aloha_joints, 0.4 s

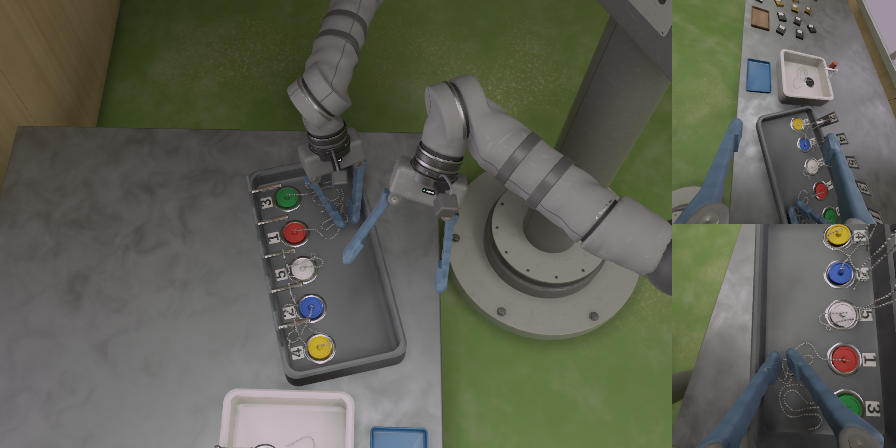R joints 61 15 -61 71 99 -96 -8, 624 5 40, 6 39 -92, 99 -13 0, 8. L joints 84 31 -81 102 93 -130 -19, 642 188 212, 55 35 -76, 71 -67 21, 124. Camera 905 540 1278, -19 -39 -90, -87 49 -3
[1.467, 0.542, -1.422, 1.785, 1.617, -2.264, -0.327, 1.00, 1.067, 0.269, -1.061, 1.245, 1.732, -1.669, -0.131, 0.07]

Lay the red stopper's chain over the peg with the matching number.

[1.464, 0.541, -1.420, 1.779, 1.612, -2.260, -0.334, 1.00, 1.044, 0.258, -1.061, 1.214, 1.703, -1.639, -0.170, 0.03]
